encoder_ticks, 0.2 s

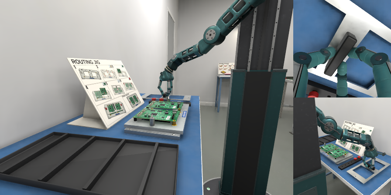R joints 116 40 32 31 -41 131, -128 -509 37, 0 0 -100, -9 100 0, 23, tips 0 -22 154, 17 10 153, -16 9 153. Torso joints 833. Base. Camera 897 -226 232, -90 -38 -21, -39 92 -2
3370,2508,2411,2400,1585,3537,23,0,-22,154,17,10,153,-16,9,153,833,0,0,2048

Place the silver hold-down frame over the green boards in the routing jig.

3370,2506,2414,2398,1582,3538,0,0,-6,145,2,1,142,-1,0,142,833,0,0,2048
